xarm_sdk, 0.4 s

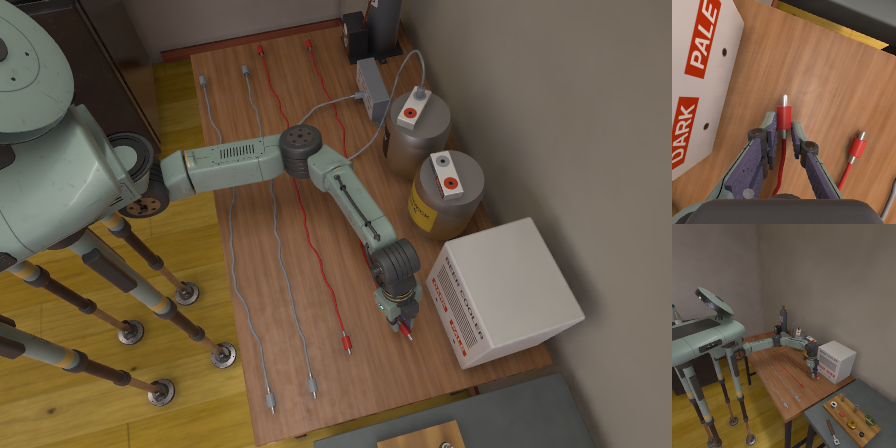R 541 -539 58, 0 -24 -97, -100 1 0, 18. Base. Camera 279 -676 1100, 24 36 -90, 82 -57 -1
arm.set_servo_cartesian([541.1, -538.8, 57.9, 180.0, -13.7, -90.8])
arm.set_gripper_position(125)
base.move(0.0, 0.0, 0.0)

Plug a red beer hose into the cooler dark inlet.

arm.set_servo_cartesian([550.6, -527.0, 57.7, 179.8, -13.3, -54.2])
arm.set_gripper_position(64)
